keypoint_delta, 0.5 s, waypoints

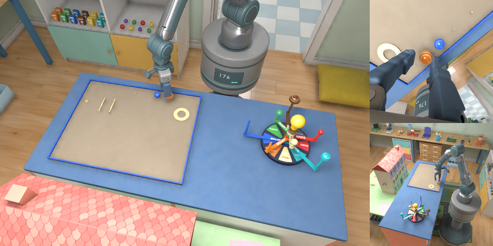R -105 922 819, -1 100 8, -31 -8 95, 37. Base. Camera 1009, -1 83 56, 100 1 0

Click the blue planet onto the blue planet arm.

R452527519498499498499500498 B500500500
